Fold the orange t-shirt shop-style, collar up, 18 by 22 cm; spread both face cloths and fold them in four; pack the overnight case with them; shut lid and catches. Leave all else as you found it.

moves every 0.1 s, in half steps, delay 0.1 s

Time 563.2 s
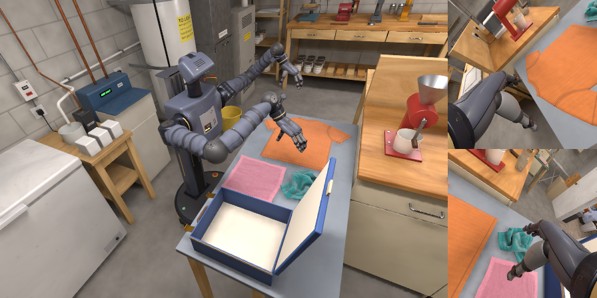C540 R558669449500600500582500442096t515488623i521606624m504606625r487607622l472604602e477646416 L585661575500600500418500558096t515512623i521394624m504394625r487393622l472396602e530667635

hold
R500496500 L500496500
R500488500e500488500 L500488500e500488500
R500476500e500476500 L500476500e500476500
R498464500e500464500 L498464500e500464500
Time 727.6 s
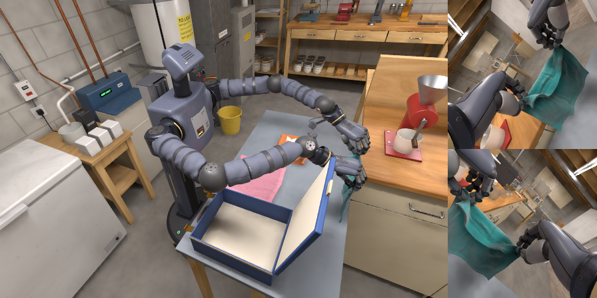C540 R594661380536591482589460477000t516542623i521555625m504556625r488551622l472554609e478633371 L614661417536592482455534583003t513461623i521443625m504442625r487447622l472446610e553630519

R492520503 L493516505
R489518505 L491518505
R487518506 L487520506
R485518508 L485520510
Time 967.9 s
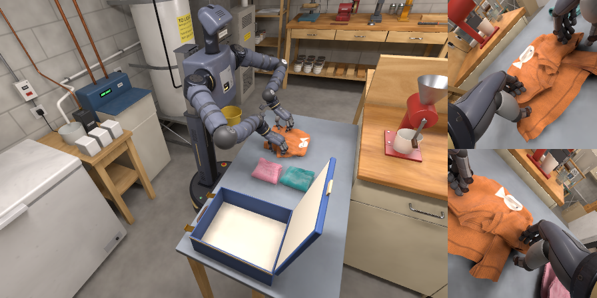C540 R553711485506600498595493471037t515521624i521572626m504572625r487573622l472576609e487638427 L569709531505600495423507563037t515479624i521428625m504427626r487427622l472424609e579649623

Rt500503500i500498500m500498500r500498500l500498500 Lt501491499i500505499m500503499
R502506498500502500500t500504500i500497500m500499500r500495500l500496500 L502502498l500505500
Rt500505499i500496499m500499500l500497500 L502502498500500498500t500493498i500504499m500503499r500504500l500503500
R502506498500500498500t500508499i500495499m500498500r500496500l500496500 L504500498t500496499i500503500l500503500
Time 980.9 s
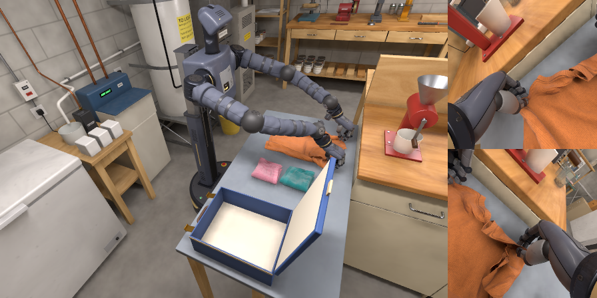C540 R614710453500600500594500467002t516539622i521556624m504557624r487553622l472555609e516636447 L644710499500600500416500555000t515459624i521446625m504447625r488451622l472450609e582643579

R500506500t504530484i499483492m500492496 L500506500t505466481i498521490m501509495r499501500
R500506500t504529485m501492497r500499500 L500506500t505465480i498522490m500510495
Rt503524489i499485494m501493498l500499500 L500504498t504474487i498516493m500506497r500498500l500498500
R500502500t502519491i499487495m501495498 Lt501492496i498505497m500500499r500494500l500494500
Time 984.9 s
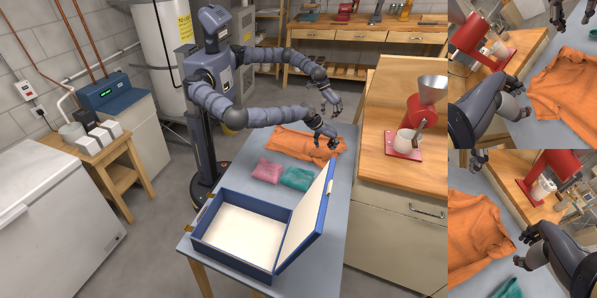C540 R598680456502600499600498499037t515521624i521573626m504573625r487573622l472575609e498619430 L623677515502600499440502580037t514479624i521427625m504427625r487426622l472425609e587628613

R473478507500488502500 L467474524500512502500
R473478507500488502500i500501500r500501500 L465474524500512502500r500499500l500499500
R475478507500488502500 L465474526502514502500t500501500
R477478509500488502500 L469474524502512502500e495482525
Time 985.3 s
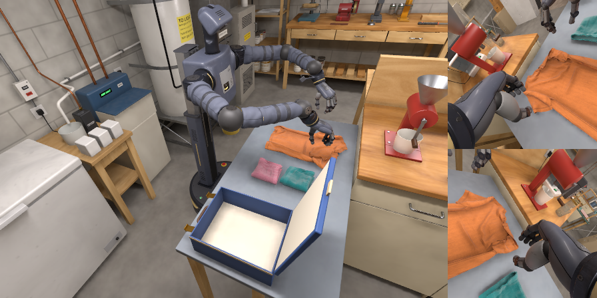C540 R592675458501600500600499508039t515520624i521573626m504574625r487574622l472576609e493617427 L616671520501600499448501586039t515480624i521426625m504426625r487426622l472424609e586626620

R484486504 L480484514500508502500e496484519
L493494505e499494506
hold
hold
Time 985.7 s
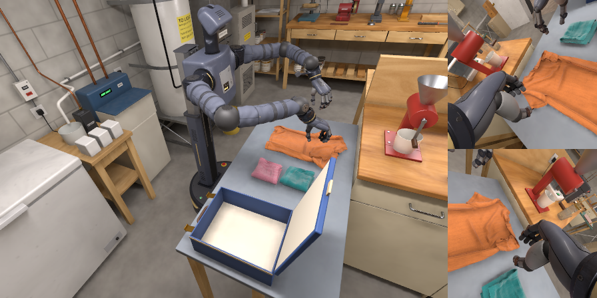C540 R589672459501600500599500514039t515520624i521574626m504574625r487575622l472576609e491616426 L611667524500600500454501589039t515480624i521426625m504426625r487425622l473423609e585623624

hold
hold
B504500500
B515500500
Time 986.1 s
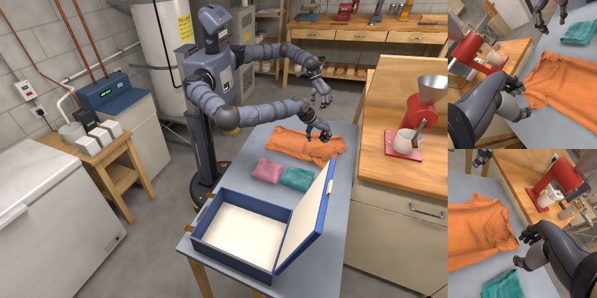C540 R589672459500600500599500513039t515520624i521574626m504574625r487575622l472576609e491615426 L611667523500600500454500589039t515480624i521426625m504426625r487425622l473423609e585623624

B525500500
B527500500
B518500500
hold
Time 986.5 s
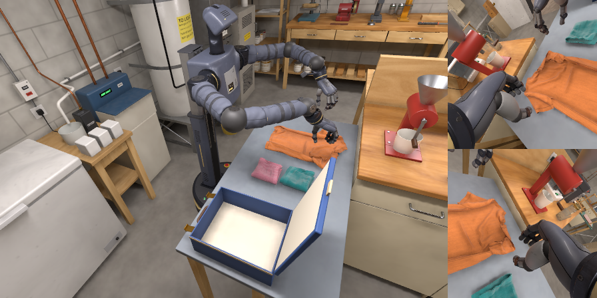C540 R598673454500600500599500513039t515520624i521574626m504574625r487575622l472576609e500616421 L621668519500600500454500589039t515480624i521426625m504426625r487425622l473423609e594623619

L487492506500500498500
hold
R491494505
hold
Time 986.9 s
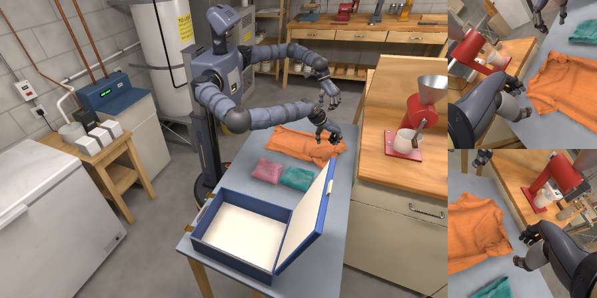C540 R597671455501600500599499513039t515520624i521574626m504574625r487575622l472576609e499615421 L619667519501600500454501589039t515480624i521426625m504426625r487425622l473423609e594623619

hold
hold
hold
hold
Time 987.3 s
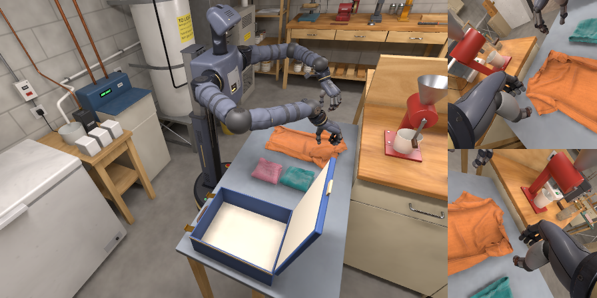C540 R599673454500600500599500513039t515520624i521574626m504574625r487575622l472576609e500616421 L621668518500600500454500589039t515480624i521426625m504426625r487425622l473423609e594623619

R500502502t500501500i500498500m500499500r500498499l500499500
R509518511500504502500t500503500i500497500
R515530522500508504500t501509499i500495499m500497499r500497500l500497500
R515534528500508504500t500503500i500497500m500499500
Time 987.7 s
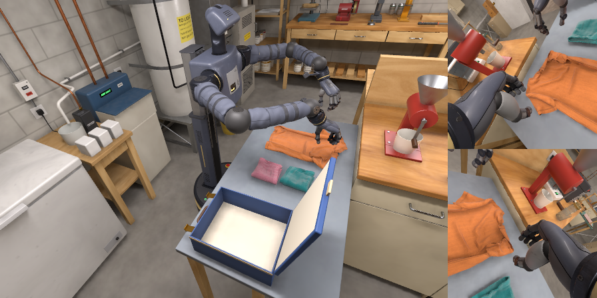C540 R598674455500600500599500512037t515521624i521573626m504573625r487573621l472575609e501616422 L620668519500600500454500589039t515480624i521426625m504426625r487425622l473423609e594623619

R513534529498508504500t501509498i500494499m500496499r500497500l500497500
R513534529498508504500t500499500i499500500m500500501
R515536528500508504500t500508498i500496499m500498499r500497500l501497500
R515536528500508504500t499498501i500500501m500498500
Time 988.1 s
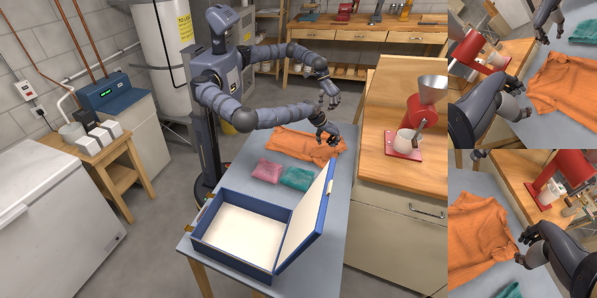C540 R601681461496600500600504506025t516529623i521567625m504570625r487570621l472572609e507619425 L620668519500600500454500589039t515480624i521426625m504426625r487425622l473423609e594623619

R515534528500508504500t500503500i500498500m500498500r500496500l500496500
R513534529500510504500t501513496i500492498m500495499
R513534529498510502500t500501501i500497500m500496501r500496500l500497500e529512523
R515534526498508502500m500496501r500498500e533510526
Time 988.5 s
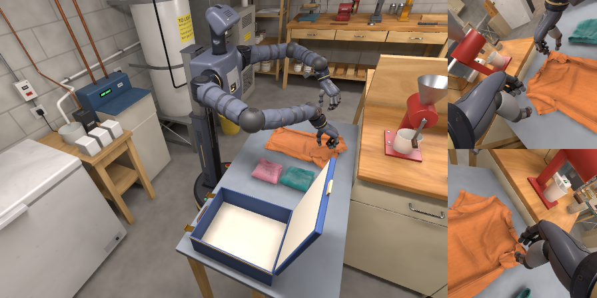C540 R605689468493600501600507500019t516532623i521565625m504568625r487566622l472568609e514623430 L620668519500600500454500589039t515480624i521426625m504426625r487425622l473423609e594623619

R515536526500508504500t500498501i500501500m500500501r500497500l500497500
R515534524500508504500t501515495i500491497m500496498 L500500500
R512532521500508504500t500503499i500498499m500498499
R512530515t501509497i500495499m500495498
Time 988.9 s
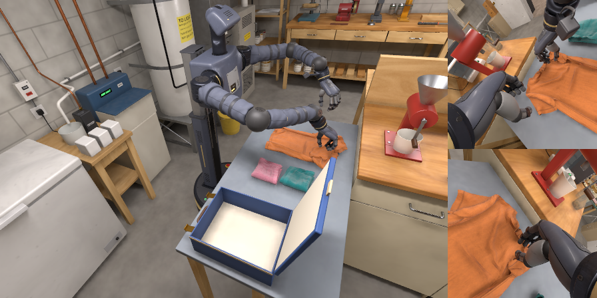C540 R608697474490600501599510493006t516540621i521559623m504563624r487563621l472565609e521627437 L620668519500600500454500589039t515480624i521426625m504426625r487425622l473423609e594623619

R509530507500502502500t501512495i499494498m500494498
R508526501m500495499
R508526499500500502500t499491504i500505502m500503502
R508524499t499485506i501506503m500504503
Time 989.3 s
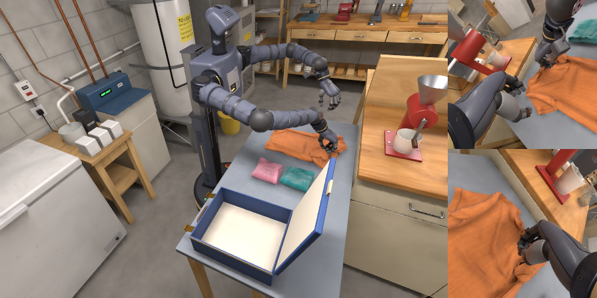C540 R610703475489599502599511491000t516547619i520556623m504558623r487563621l472565609e523629439 L620668519500600500454500589039t515480624i521426625m504426625r487425622l473423609e594623619

R508524497498500502500t499486505m500504502
R508522497
R510520497500500502500
R511514493
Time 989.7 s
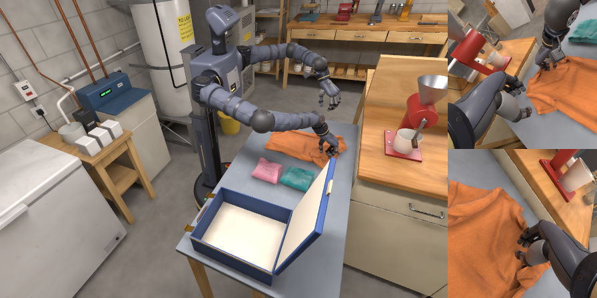C540 R612708475487599501599513491015t515533624i521562626m504562626r487563621l472565609e525633442 L620668519500600500454500589039t515480624i521426625m504426625r487425622l473423609e594623619

R513508492
R517502492
R519500492500500498500
R517500490e509496511
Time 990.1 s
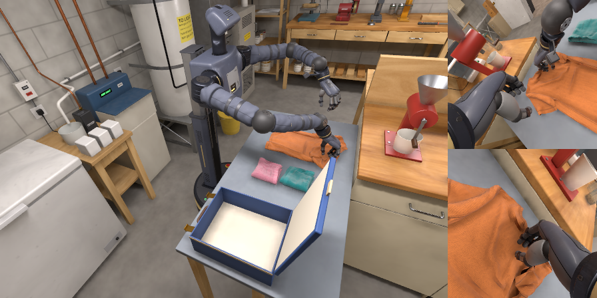C540 R615710473486599501599514491015t515532624i521562626m504562626r487563621l472565609e526634444 L620668519500600500454500589039t515480624i521426625m504426625r487425622l473423609e594623619

R517500490500500498500
R519498490
R517500490
R519500490500500498500
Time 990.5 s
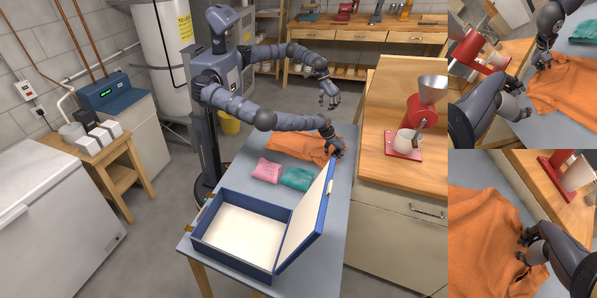C540 R619710471487599501599513491015t515532624i521562626m504562626r487563621l472565609e528634447 L620668519500600500454500589039t515480624i521426625m504426625r487425622l473423609e594623619

R519500492
R517500490
R517500490500500498500
R517500492
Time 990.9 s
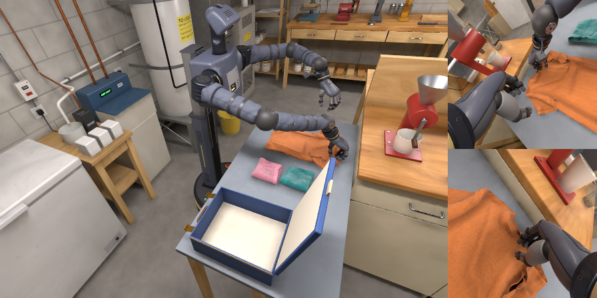C540 R623710469488599501599512491015t515532624i521562626m504562626r487563621l472565609e530636450 L620668519500600500454500589039t515480624i521426625m504426625r487425622l473423609e594623619

R517498490
R517496490500500498500
R513492492t500499500i500501500m500501500r500501500l500501500
R509484493500498496500
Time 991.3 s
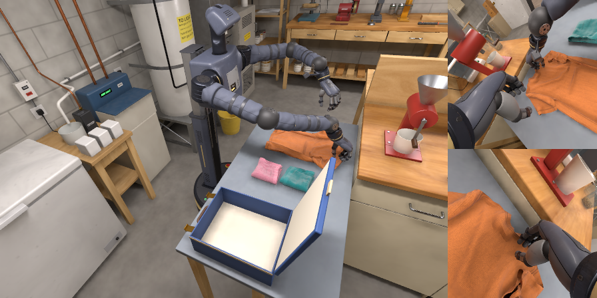C540 R626710467489599501599511491015t515532624i521562626m504562626r487563621l472565609e532637453 L620668519500600500454500589039t515480624i521426625m504426625r487425622l473423609e594623619

R505476493499496494500t500498500m500501500r500502500
R501470492499496494500r500501500
R497468492499496494500t500498500i500502500m500502500r500502500l500502500
R495470494499496494500r500501500
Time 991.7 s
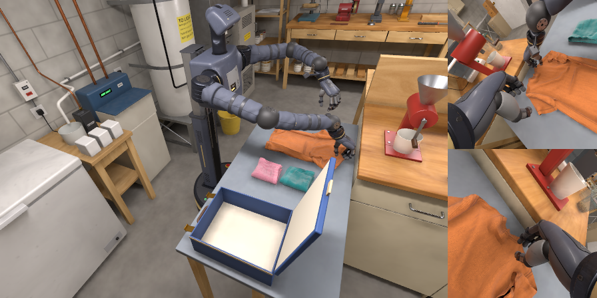C540 R628706465493600501599507493018t515530624i521563626m504563626r487564621l472566609e531635451 L620668519500600500454500589039t515480624i521426625m504426625r487425622l473423609e594623619

R491474495499494494500t500498500i500502500m500502500r500502500l500502500
R486480498500484496500e481486472
R480486498500474498500t500498500i500502500m500502500r500502500l501502500e481488472
R473492497500470500500
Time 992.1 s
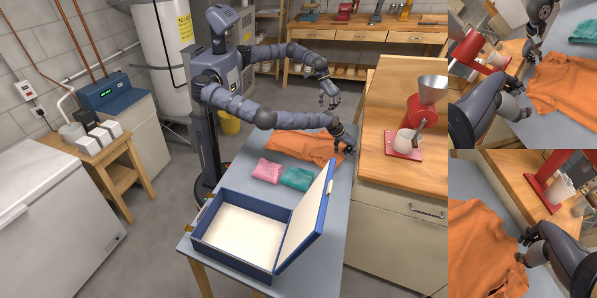C540 R626700464497600500600503500022t514528624i521565626m504565626r487566622l472568609e528632446 L620668519500600500454500589039t515480624i521426625m504426625r487425622l473423609e594623619

R472496499500470502500t501497500i500502500m500502500r500502500l500502500
R470498499500470502500
R470498499500470502500t500497500i500502500m500502500r500502500l500502500
R472498499500470502500
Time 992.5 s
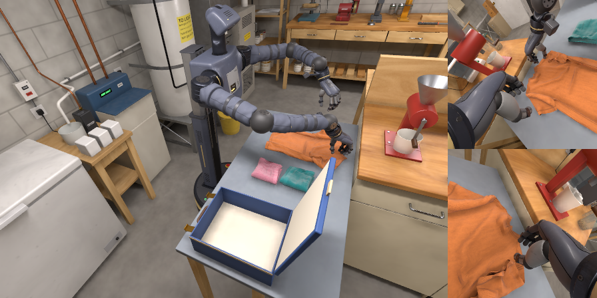C540 R620699464496600498597504522027t515526625i521567626m504568626r487568622l472570609e523632440 L620668519500600500454500589039t515480624i521426625m504426625r487425622l473423609e594623619

R472498499500470502500t500498500i500503500m500502500r500502500l500503500
R470498499500470500500
R470498499500470500500t500498500i500502500m500502500r500502500l500502500
R470498497500470502500
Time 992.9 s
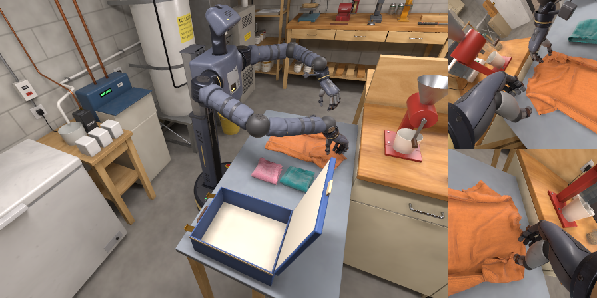C540 R614698464496600497590504543031t515524624i521570626m504570626r487570622l472573609e519634436 L620668519500600500454500589039t515480624i521426625m504426625r487425622l473423609e594623619

R472496499500470502500t500498500i500502500m500503500r500502500l500502500
R470498499500470502500r500502500
R472498499500472500500
R484498498500482500500
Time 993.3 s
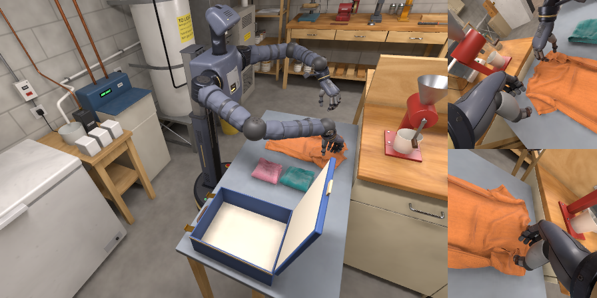C540 R608698464496600497578505562035t515522624i522572626m504572626r487572622l472574609e516636434 L620668519500600500454500589039t515480624i521426625m504426625r487425622l473423609e594623619

R494498499
hold
hold
hold
hold
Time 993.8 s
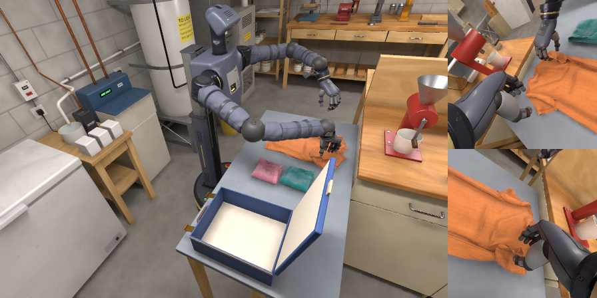C540 R606698463496600496573505568036t515522624i522573626m504573626r487573622l472575609e515636433 L620668519500600500454500589039t515480624i521426625m504426625r487425622l473423609e594623619

hold
R500500500
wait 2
R500510498504498498500
R500520496506496495500e496512500
R500526496507494493500
R502522496507494491500
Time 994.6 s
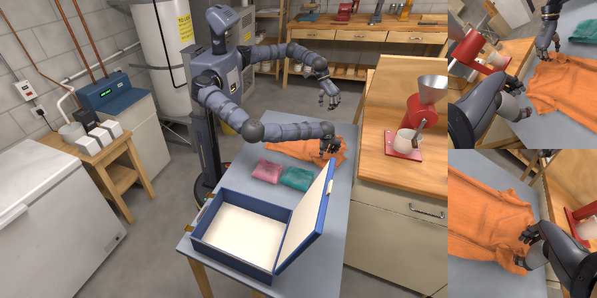C540 R606700463498600498572503569036t515522624i522573626m504573626r487573622l472575609e514638433 L620668519500600500454500589039t515480624i521426625m504426625r487425622l473423609e594623619

R500524498507494493500
R502522498507494493500
R500522498
R500518500
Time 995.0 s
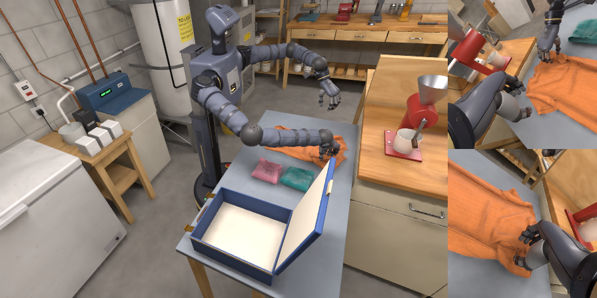C540 R606705463503600504569495572036t515522624i522573626m504573626r487573622l472575609e513643434 L620668519500600500454500589039t515480624i521426625m504426625r487425622l473423609e594623619

R500516500
R500516500
R500516500
R500516500t500501500i499499500m500498500r500499500l500499500
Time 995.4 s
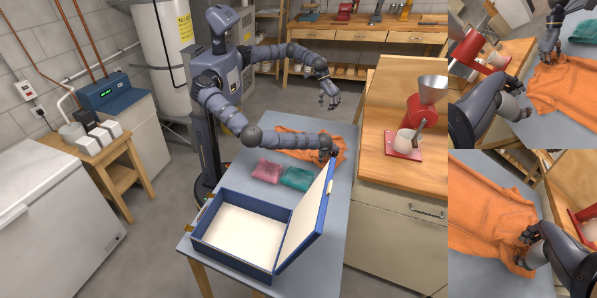C540 R606709462504600504568494573036t515522624i522573626m504573626r487573622l472575609e513645435 L620668519500600500454500589039t515480624i521426625m504426625r487425622l473423609e594623619

R500510500
R498502498i500498500m500499500r500497500l500497500
Rt500506499i500496499m500499499r500493500l500493500
Rt501510498i500494499m500498499
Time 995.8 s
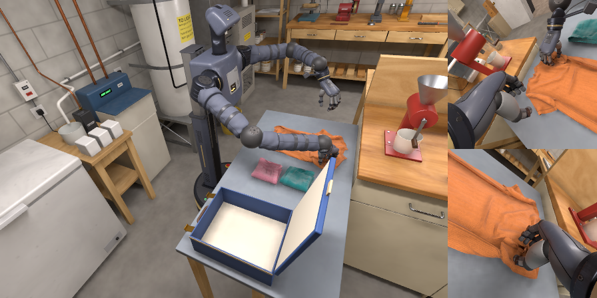C540 R606711462504600504568494573034t515522624i521571626m504571626r487572622l472574609e513646436 L620668519500600500454500589039t515480624i521426625m504426625r487425622l473423609e594623619

R498502498r500495500
R498500498m500498500
R498498498t500503500i500498500m500498500r500498500l500498500
R498498498502500498500t500503500i500498500m500498500
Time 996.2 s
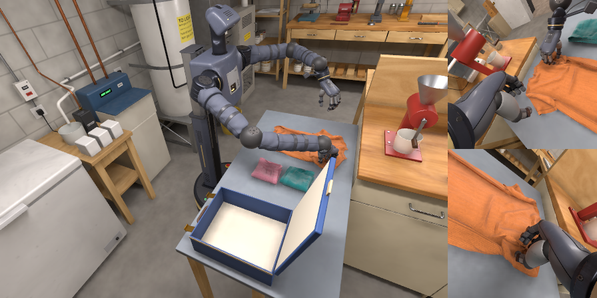C540 R606711462504600504568494573022t516531623i521566625m504569625r487565622l472567609e513646436 L620668519500600500454500589039t515480624i521426625m504426625r487425622l473423609e594623619

R498500496m500498500r500498500l500498500
Rt500503500i500497500m500497500r500497500l500498500
R498500498l500498500
R496500498t500503500m500498500r500498500l500498500
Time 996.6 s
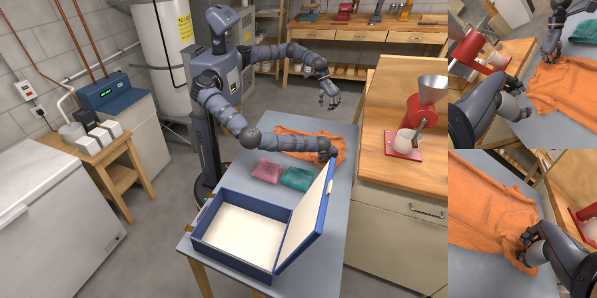C540 R605711461505600505568493573016t516534623i521564625m504567625r487563622l472565609e512647435 L620668519500600500454500589039t515480624i521426625m504426625r487425622l473423609e594623619

R496500496t500503499i500497499m500497499r500498500l501497500
Rr500498500
R498500498m500498500r500498500l500498500
R498500498t500501500
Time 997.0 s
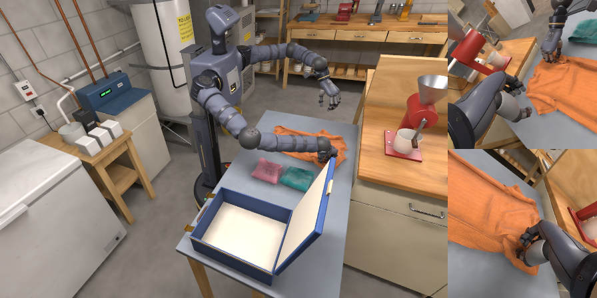C540 R605711461505600505568493573010t516537622i521560624m504564624r487560622l473562609e511647435 L620668519500600500454500589039t515480624i521426625m504426625r487425622l473423609e594623619

R498500496502500500500
Ri500499500r500499500
R498500498t500501500m500499500l500499500
R498500498500500498500i500499500r500499500
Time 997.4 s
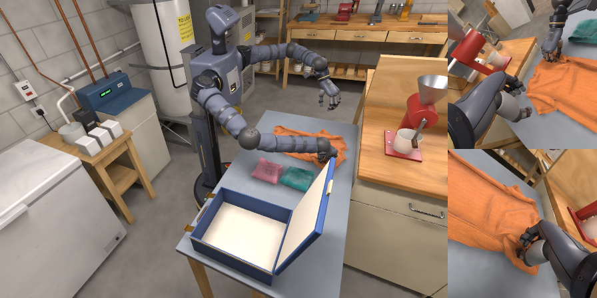C540 R604711460505600506568492573008t516538622i521559624m504563625r487559622l472561609e511647434 L620668519500600500454500589039t515480624i521426625m504426625r487425622l473423609e594623619

R498500498i500499500m500499500r500499500
R498500498502500498500t500501500m500499500l500499500
Ri500499500r500499500
Rm500499500
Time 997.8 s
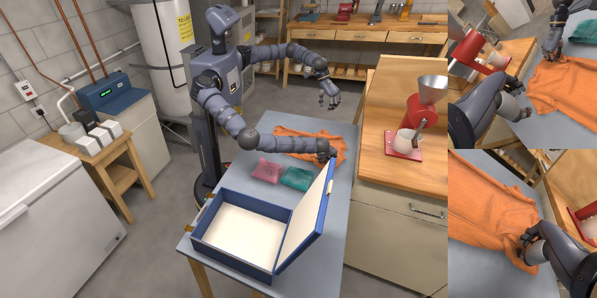C540 R604711460506600506568491573006t516539622i521558624m504562625r487558622l472560609e510647434 L620668519500600500454500589039t515480624i521426625m504426625r487425622l473423609e594623619

Rt500501500i500499500m500499500r500499500l501499500
Rr500499500
Ri500499500m500499500
Rt500502500m500499500r500499500l500499500
Ri500498500r500499500
Rm500499500l500499500
Rm500498500r500498500l500499500
Rt500502500i500498500l500498500
Rt500503499
Ri500497499r500499500
Rm500498500r500498500l500499500
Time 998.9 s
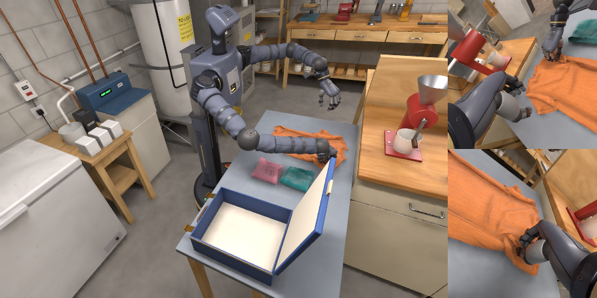C540 R604711460506600507568491573002t516541623i521556625m504558625r487555622l473556609e510648434 L620668519500600500454500589039t515480624i521426625m504426625r487425622l473423609e594623619

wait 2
R500494500
R500488502t500503499
R502484504498498502500
R503484506496496504500
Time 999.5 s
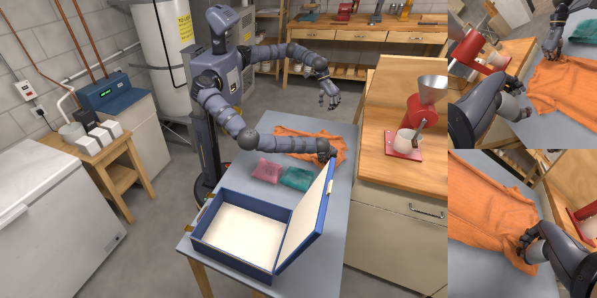C540 R604710460506600507568491573001t516541623i521556625m504557625r487553622l472556609e510647434 L620668519500600500454500589039t515480624i521426625m504426625r487425622l473423609e594623619

R505484509494496505500
R505482511494496505500e514478502
R505482511496494504500
R505482509496494502500
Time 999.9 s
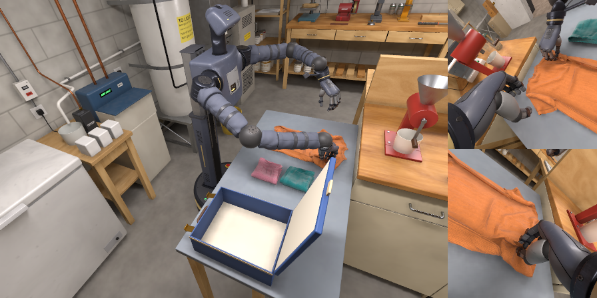C540 R605706462503600503566495575001t516541623i521556625m504557625r487553622l472556609e513644434 L620668519500600500454500589039t515480624i521426625m504426625r487425622l473423609e594623619

R505484509496496502500
R505486511494496505500
R508488515496494502500
R508492517500492500500
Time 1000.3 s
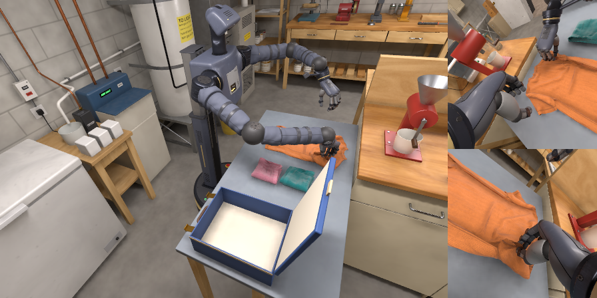C540 R606703464500600500564500577001t516541623i521556625m504557625r487553622l472556609e516641435 L620668519500600500454500589039t515480624i521426625m504426625r487425622l473423609e594623619

R508494515500492500500
R508496515500492500500
R508496517500494500500
R510496519500494500500
